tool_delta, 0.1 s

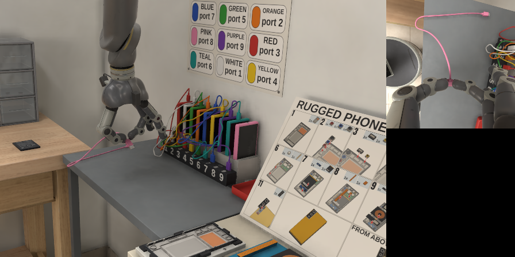R -159 363 1094, 3 98 19, 76 -15 63, 7, tips 0 -17 159, 30 94 177, 0 13 160, -30 94 177. Base. Camera 473, 1 29 96, 100 -4 0

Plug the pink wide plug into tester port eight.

R485498495496508517493t500510494i500499500m500485492r500500500 B500500500
